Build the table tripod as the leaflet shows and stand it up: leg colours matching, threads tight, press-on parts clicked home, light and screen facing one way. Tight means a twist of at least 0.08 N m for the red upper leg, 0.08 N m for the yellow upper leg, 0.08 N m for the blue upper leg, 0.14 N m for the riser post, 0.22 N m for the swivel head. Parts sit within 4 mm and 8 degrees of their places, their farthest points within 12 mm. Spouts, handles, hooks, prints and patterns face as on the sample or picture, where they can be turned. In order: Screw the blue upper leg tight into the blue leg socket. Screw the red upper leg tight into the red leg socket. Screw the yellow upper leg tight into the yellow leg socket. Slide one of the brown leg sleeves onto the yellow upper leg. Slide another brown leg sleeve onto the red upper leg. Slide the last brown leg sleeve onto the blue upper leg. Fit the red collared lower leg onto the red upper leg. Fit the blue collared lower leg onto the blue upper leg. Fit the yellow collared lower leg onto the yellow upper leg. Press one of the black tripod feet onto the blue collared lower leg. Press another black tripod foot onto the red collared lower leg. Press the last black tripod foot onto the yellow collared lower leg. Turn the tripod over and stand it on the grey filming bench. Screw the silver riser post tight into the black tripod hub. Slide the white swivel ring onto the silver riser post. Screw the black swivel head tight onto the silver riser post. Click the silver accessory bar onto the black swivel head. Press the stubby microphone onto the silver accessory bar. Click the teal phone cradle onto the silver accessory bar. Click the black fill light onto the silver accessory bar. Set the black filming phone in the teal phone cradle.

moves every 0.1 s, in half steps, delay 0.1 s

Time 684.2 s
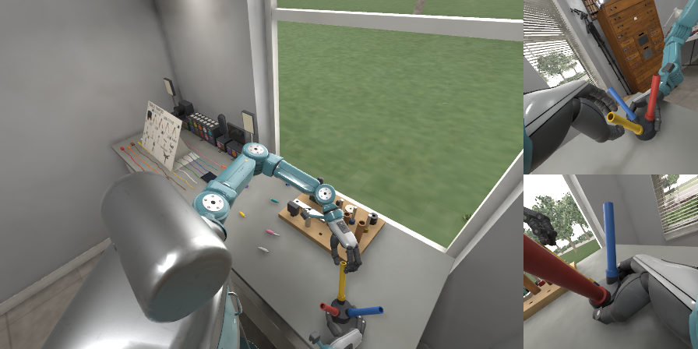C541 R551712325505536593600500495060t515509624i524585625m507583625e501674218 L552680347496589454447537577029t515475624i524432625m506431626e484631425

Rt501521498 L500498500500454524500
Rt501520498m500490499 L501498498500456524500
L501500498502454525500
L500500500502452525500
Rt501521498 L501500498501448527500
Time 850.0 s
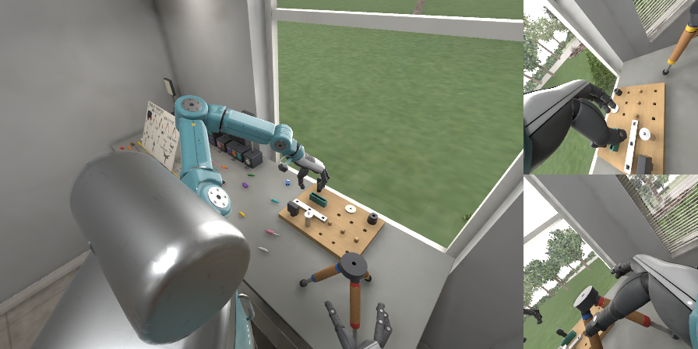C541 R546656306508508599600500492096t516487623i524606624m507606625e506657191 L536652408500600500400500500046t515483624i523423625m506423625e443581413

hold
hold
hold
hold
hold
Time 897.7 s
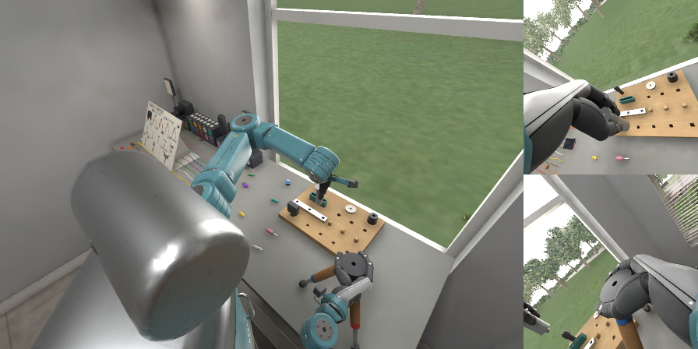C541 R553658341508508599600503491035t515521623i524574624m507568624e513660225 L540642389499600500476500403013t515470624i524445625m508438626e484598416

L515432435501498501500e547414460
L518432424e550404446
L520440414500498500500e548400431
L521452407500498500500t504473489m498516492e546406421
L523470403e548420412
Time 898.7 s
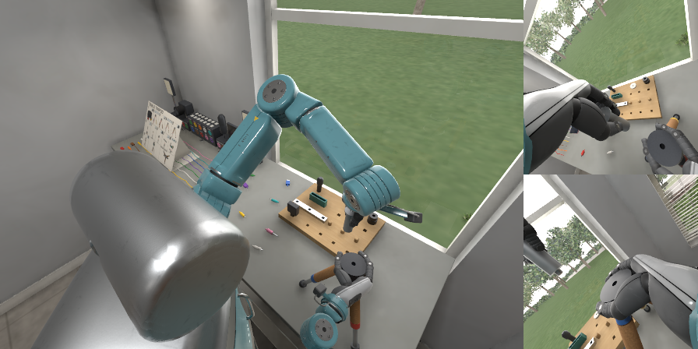C541 R553658341508508599600503491035t516521623i524574624m507568624e514660225 L550624345498600501480501402013t516469624i524444625m506438626e510560380

L509538455
L505528470
L503520483
L504512490
L501506496
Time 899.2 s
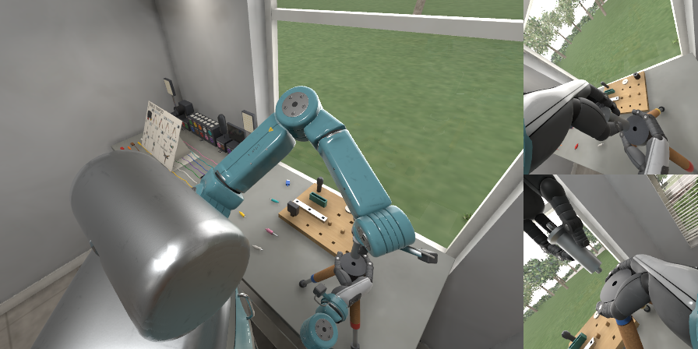C541 R553658341508508599600503491035t516521623i524574624m507568624e514660225 L553633334498600501480501402013t516469624i524444625m506438626e519563369

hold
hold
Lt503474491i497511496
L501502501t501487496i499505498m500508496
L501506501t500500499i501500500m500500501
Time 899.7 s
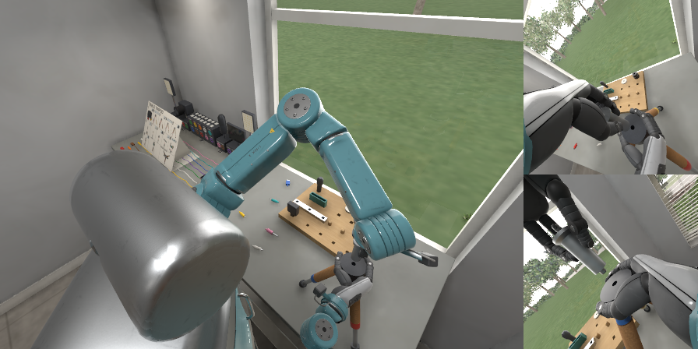C541 R553658341508508599600503491035t516521623i524574624m507568624e514660225 L553634333498600501480501402013t516470624i524444625m506438626e519563369

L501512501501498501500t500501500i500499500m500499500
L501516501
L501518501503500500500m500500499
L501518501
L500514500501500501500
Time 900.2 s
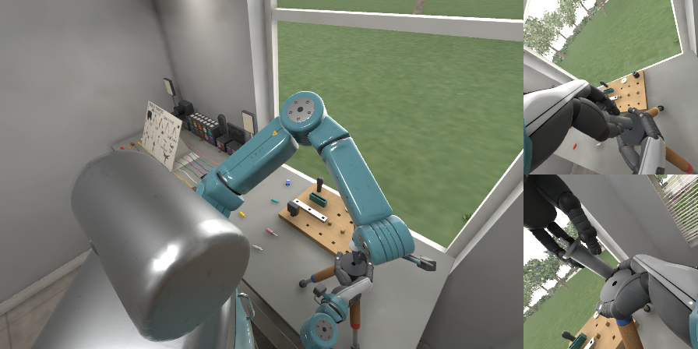C541 R553658341508508599600503491035t516521623i524574624m507568624e514660225 L553638334498600503480502402017t516472624i524443625m507436626e521565368

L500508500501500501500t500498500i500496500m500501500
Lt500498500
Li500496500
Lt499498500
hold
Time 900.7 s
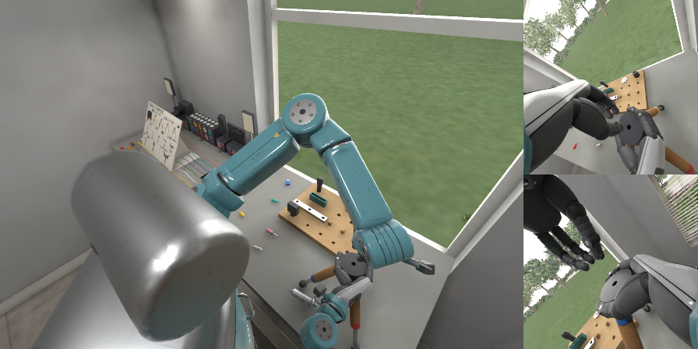C541 R553658341508508599600503491035t516521623i524574624m507568624e514660225 L553640334497600503480503402016t516469624i524439625m506437626e521566367

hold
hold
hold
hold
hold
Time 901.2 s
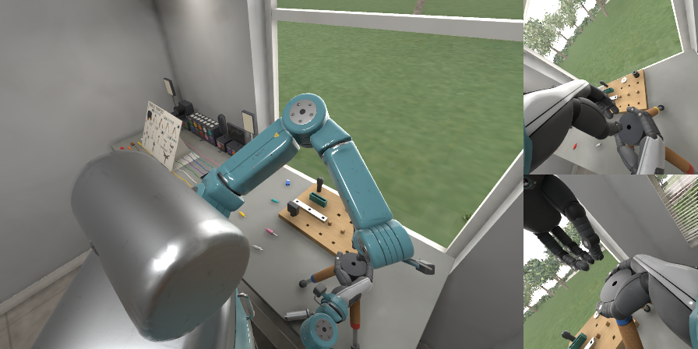C541 R553658341508508599600503491035t516521623i524574624m507568624e514660225 L553640334497600503480503402015t515468624i524438625m506437626e521566367

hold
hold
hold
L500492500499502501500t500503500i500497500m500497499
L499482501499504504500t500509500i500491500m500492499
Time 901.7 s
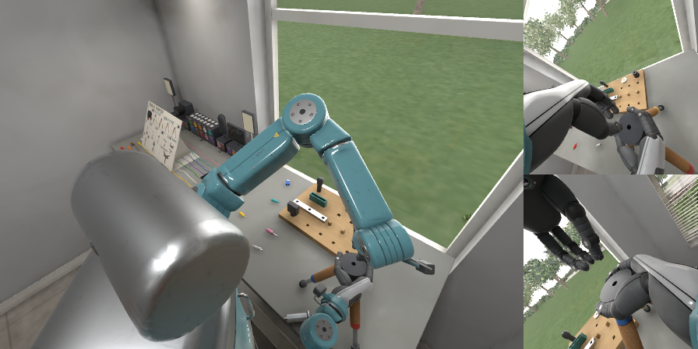C541 R553658341508508599600503491035t516521623i524574624m507568624e514660225 L553640334497600503480503402015t515468624i524438625m506437626e521566367

L494472500497510511500t500514500i500486500m500487500
L489462500493518518500t500513500i500488500m500488500
L484454501487528530500t500508500
L477452503484538538500m500497500e473482527
L470456501478548544500e468482531
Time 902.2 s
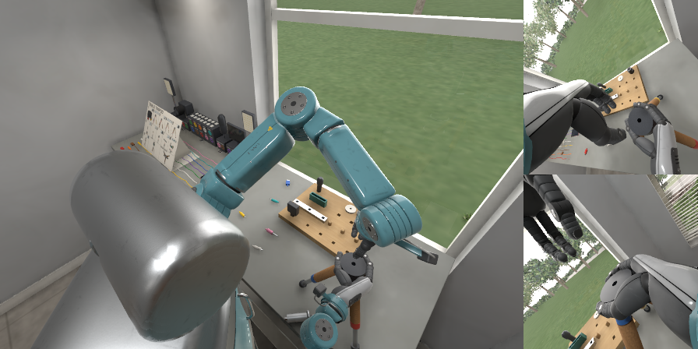C541 R553658341508508599600503491035t516521623i524574624m507568624e514660225 L550630334479598498464490407045t515483624i524423625m507423625e518564372

L462464501471554548500e477500539
L456476504465558548500
L452488505463560545500
L445504506458562538500
L442516506453562532500
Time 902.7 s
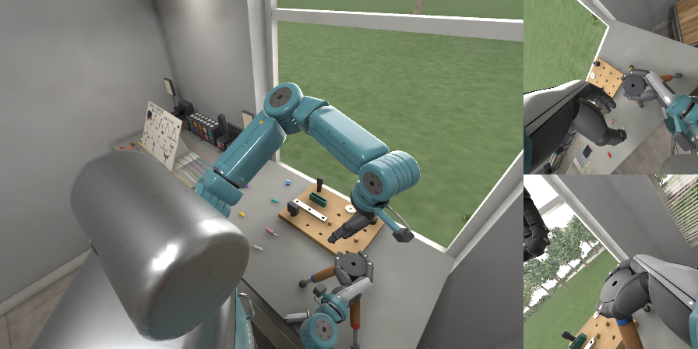C541 R553658341508508599600503491035t516521623i524574624m507568624e514660225 L539622334442581493438451439046t515484624i524423625m507423625e512566384

L439532509450560526500
L438546510447560521500
L435560510445560512500
L436570509445558506500
L439580506445556501500
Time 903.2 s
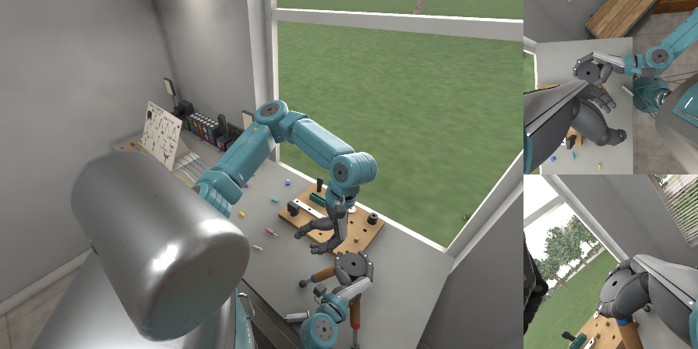C541 R553658341508508599600503491035t516521623i524574624m507568624e514660225 L519634337423564500436424515046t515484624i524423625m507423625e505584402

L443588505445554495500
L449594505448552487500
L456598501449550480500
L466600494454548473500
L476600490459548467500
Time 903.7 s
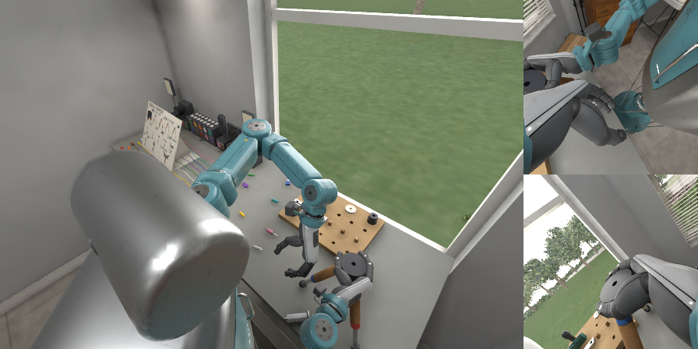C541 R553658341508508599600503491035t516521623i524574624m507568624e514660225 L506659337432573503453453575046t515484624i524423625m507423625e490603414

L490600484465546461500e491530503
L502598476468544456500e507528496
L516590468477540450500e526524489
L530582462482536447500
L540570458488530450500
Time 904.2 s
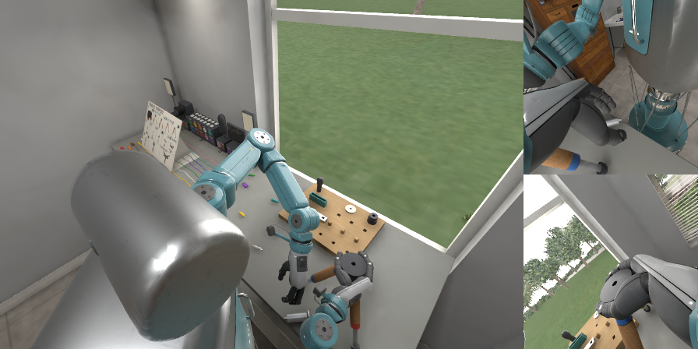C541 R553658341508508599600503491035t516521623i524574624m507568624e514660225 L507686331467594502479491597046t515484624i524423625m507423625e489612414

L542560460492522457500
L537546467496514467500
L530532474499510476500
L521520482500506486500
L510512490500502494500
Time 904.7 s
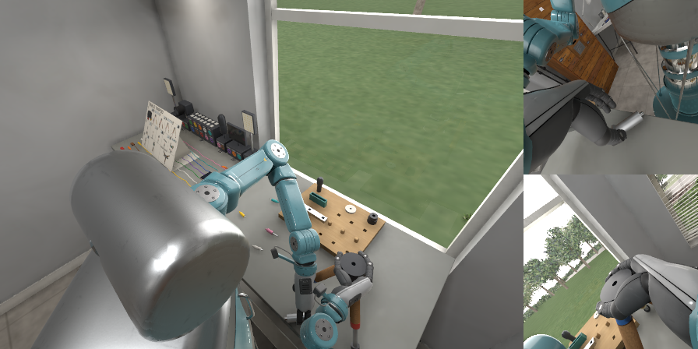C541 R553658341508508599600503491035t516521623i524574624m507568624e514660225 L518699322497600500495500600046t515484624i524423625m507423625e500619408

L506506497
hold
L500500500
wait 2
L499508501
L499516501
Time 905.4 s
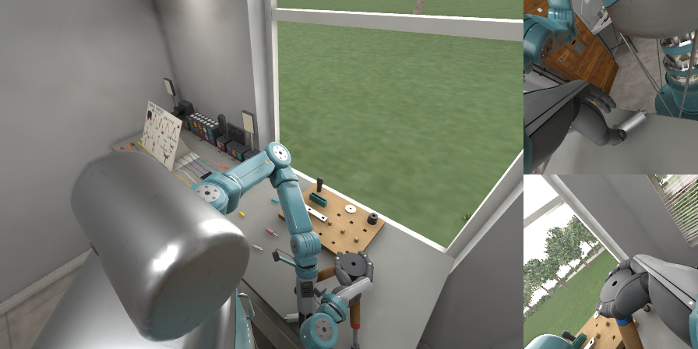C541 R553658341508508599600503491035t516521623i524574624m507568624e514660225 L519700321499600500495500600046t515484624i524423625m507423625e502620406

L499528501500500497500
L499536501
L497538500
L500532500t500496500i500502500m500503500
L500520500t500494500i500505500m500505500
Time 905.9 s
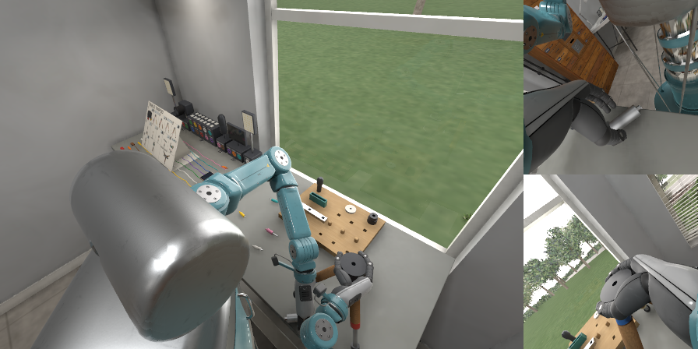C541 R553658341508508599600503491035t516521623i524574624m507568624e514660225 L518708321500600500495500600046t515484624i524423625m507423625e502624405

L500510500m500505500
L500504500t500496500i500504500m500505500
Lt500496500i500504500m500505500
Li500504500m500505500
Lt500496500i500504500m500505500
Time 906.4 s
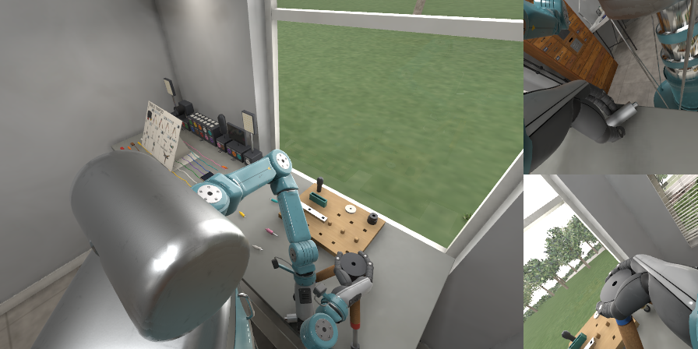C541 R553658341508508599600503491035t516521623i524574624m507568624e514660225 L518711321500600500495500600033t515477624i524429625m507430625e503626404

Lt500496500i500504500m500505500
Lt500496500i500504500m500505500
Lt500496500i500504500m500505500
Lt500501500i500504500m500502500
Li500504500m500500499
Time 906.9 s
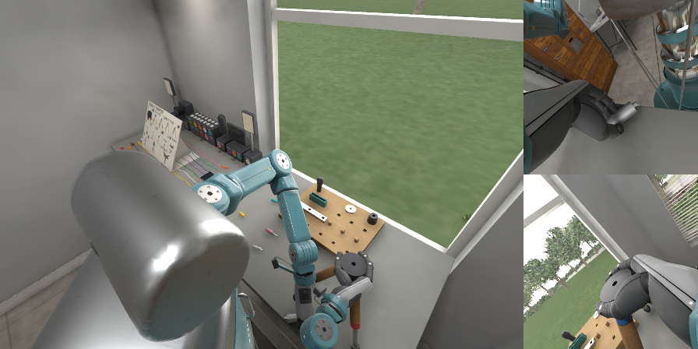C541 R553658341508508599600503491035t516521623i524574624m507568624e514660225 L518711321500600500495500600022t515473624i524435625m507437626e503626404

Li500505500m500499500
Lt500493499i499501500m500503499
Lt502481495i499505498m499509497
Lt503472491i498510496m499513495
Lt503471489i498513495m499514494
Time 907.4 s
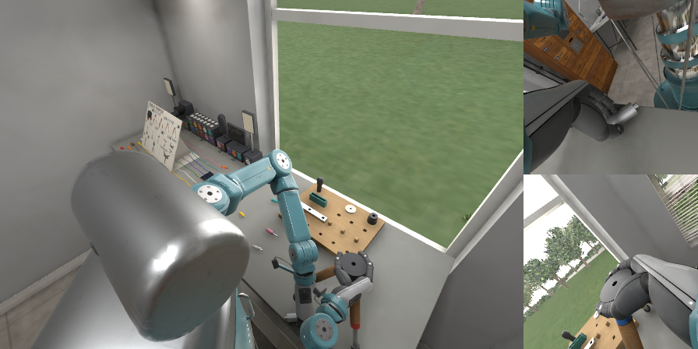C541 R553658341508508599600503491035t516521623i524574624m507568624e514660225 L518711321500600500495500600019t515472624i524438626m506438625e503626404

Li498514495
Lm499514494
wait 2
L500494500
L499488501
L497480506
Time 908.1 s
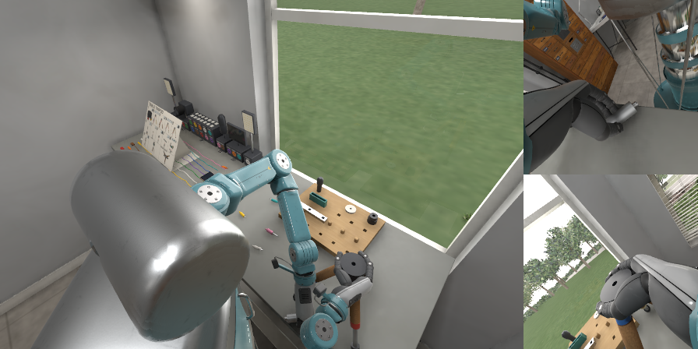C541 R553658341508508599600503491035t516521623i524574624m507568624e514660225 L518710321500600500495500600017t515471624i524438625m506438625e502625404

L497472511
L496466515
L494466520
L494474517
L497484511
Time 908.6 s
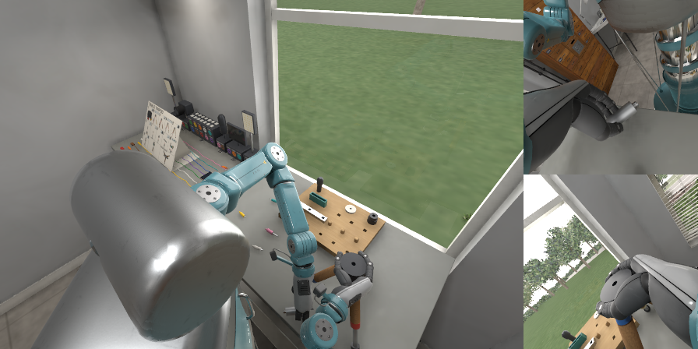C541 R553658341508508599600503492035t516521623i524574624m507568624e514660225 L517703325500600500495500600017t515471624i524438625m506438625e498621408

L498492507
hold
hold
hold
L499494501497500494500
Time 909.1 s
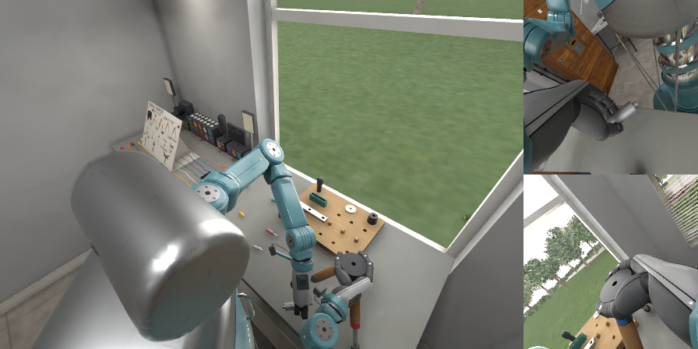C541 R553658341508508599600503491035t516521623i524574624m507568624e514660225 L517701326500600500495500600017t515471624i524438625m506438625e496619410

L499488504495500486500
L494478508489500477500
L491470511486502469500
L487462515481504457500t502473490
Rt501518497m499492497 L488456520477504450500
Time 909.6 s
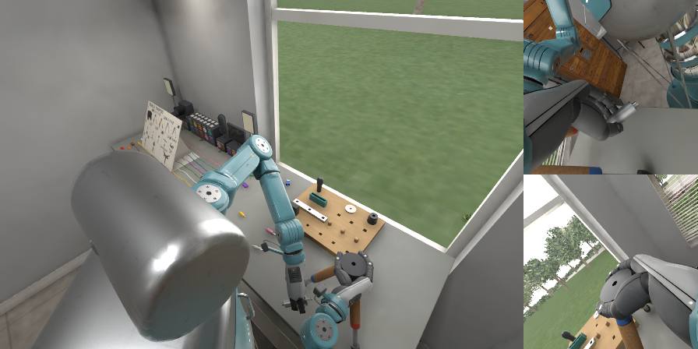C541 R553658341508508599600503492035t516521623i524574624m507568624e514660225 L516696328516598493496508600017t515471624i524438625m506438625e487618414

L490460518479504456500
L494468517485502464500
L494472517488502470500
Re500500500 L491472517486502469500e443484505
L493460524484502457500
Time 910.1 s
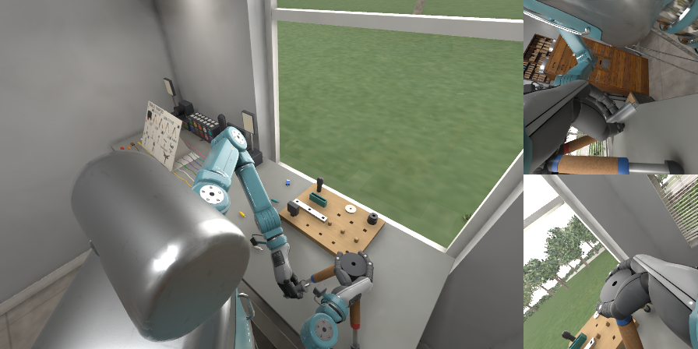C541 R553658341508508599600502492035t516521623i524574624m506568624e514660225 L515685332552581475507525597017t515471624i524438625m506438625e466611419

L497446534480502445500
Re499500499 L495442544480502442500e439470495
L499438548481502440500e465466495
L505436551484500443500e473472495
L511436554487500446500e475486494
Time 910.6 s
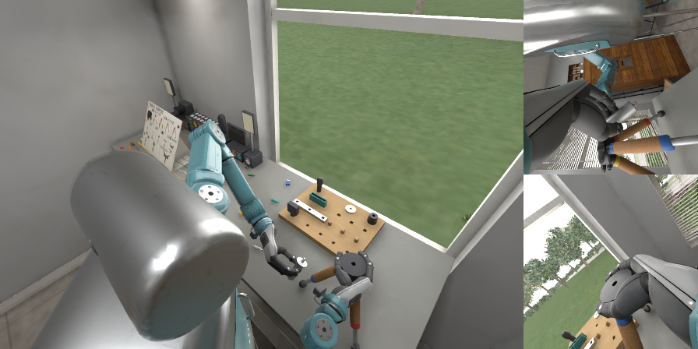C541 R553658341508508599600502492035t516521623i524574624m506568624e513660225 L515669342584541463524534591017t515471624i524438625m506438625e449604419

L519434554491500450500
L525434551496500456500
L532434544502500462500
L541436536506500469500
L549440519510500476500
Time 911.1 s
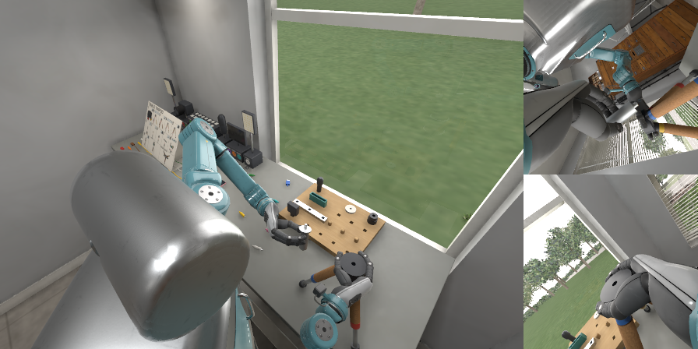C541 R553658341508508599600502491035t516521623i524574624m506568624e514660225 L522650355592503461537524590017t515471624i524438625m506438625e443601417

L557444504513502482500
L560450484516502490500
L563458467517502495500
L560468450517504500500t501473490
L557476439515506504500
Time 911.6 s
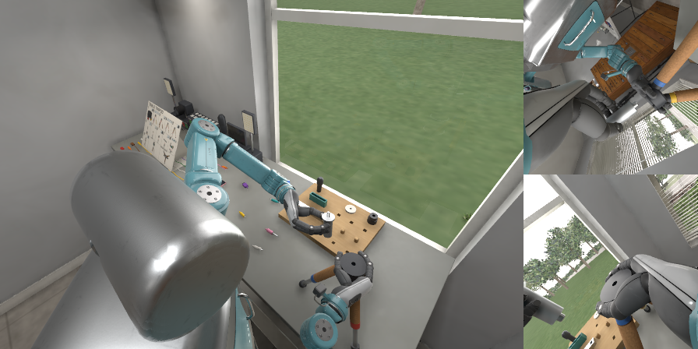C541 R553658341508508599600502491035t516521623i524574624m506568624e513660225 L538636352591497459541507591017t515471624i524438625m506438625e446601418

L549484436513504504500
L542494437510504504500
L533506448508502506500
L525516459506502506500
L514520475503502503500
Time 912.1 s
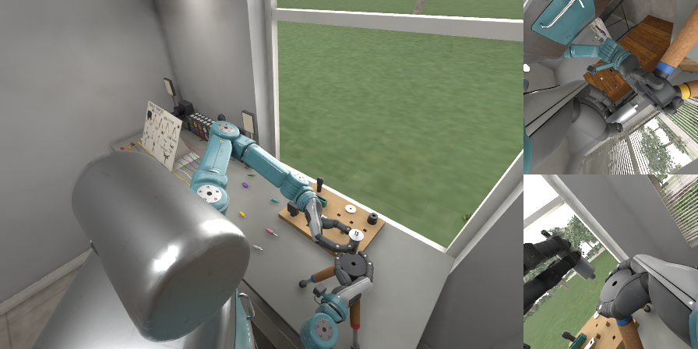C541 R553658341508508599600502491035t516521623i524574624m506568624e513660225 L549635336589506456545500590017t514471624i524438625m506438625e462606420

L507522487
Rt499518497 L501520496
L500514500
L500508500
hold
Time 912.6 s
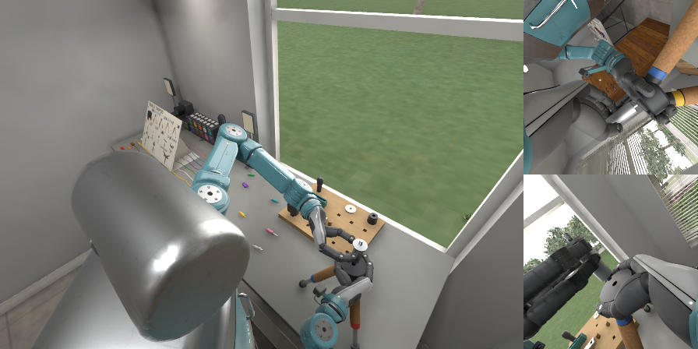C541 R553658341508508599600503491035t516521623i524574624m506568624e514660225 L551639334589507455545499589017t514471624i524438625m506438625e468608419

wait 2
L500500500
L500502500
L500506500
L500508500499500501500
L500508500
L500506500499500501500i497515494m500515493
